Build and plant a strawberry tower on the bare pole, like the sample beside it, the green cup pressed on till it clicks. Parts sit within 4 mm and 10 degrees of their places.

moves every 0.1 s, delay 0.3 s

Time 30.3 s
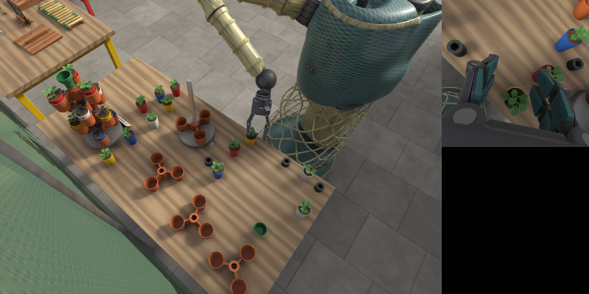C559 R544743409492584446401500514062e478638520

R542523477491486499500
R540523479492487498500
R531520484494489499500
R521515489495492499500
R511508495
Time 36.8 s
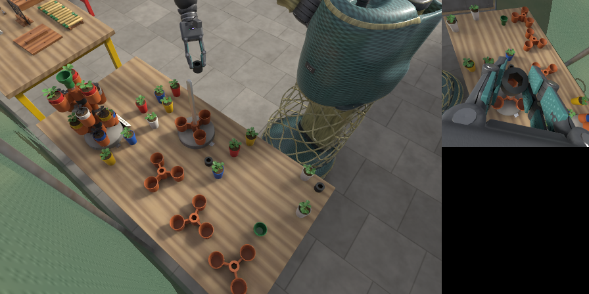C559 R475674445518569430403500476036e497638601

R489499504
hold
hold
hold
hold
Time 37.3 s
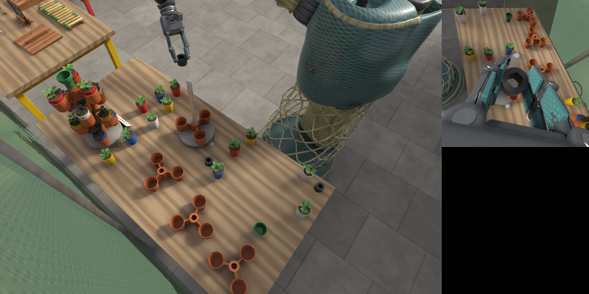C559 R461673451525569432406500465036e495643600

hold
R501499498
hold
hold
hold
R505501489501499500500
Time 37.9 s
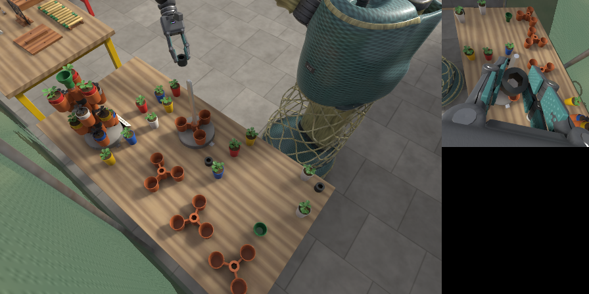C559 R462673451525569432406500465036e495643600

R509502478
R512503470
R513502469
R511504474
R507506480
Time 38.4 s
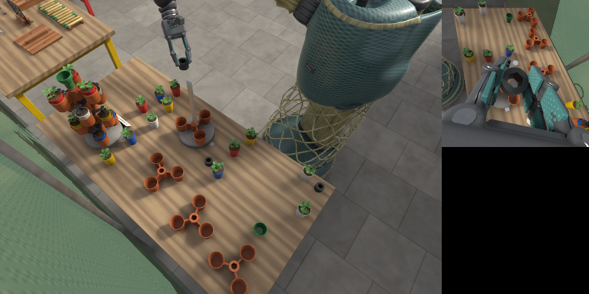C559 R464674444526570433407500464036e493641596

R504508488
R502509495
R501510499
R501511500
R501515500
